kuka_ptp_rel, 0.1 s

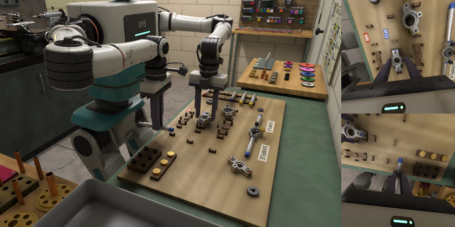R joints 89 48 -94 138 -95 87 -93, 291 -158 77, 0 0 -100, 6 -100 0, 13. L joints 87 18 -95 102 -94 85 -5, 399 22 55, 0 0 -100, 100 2 0, 50. Torso joints 356. Base. Camera 656 -789 483, -40 80 -45, 89 45 0

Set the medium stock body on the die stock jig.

R: GRIP(6.8)
L: PTP_REL {A1 -0.31, A2 -0.05, A3 -0.20, A4 -0.11, A5 -0.31, A6 -0.24, A7 -0.03}
L: GRIP(59.7)
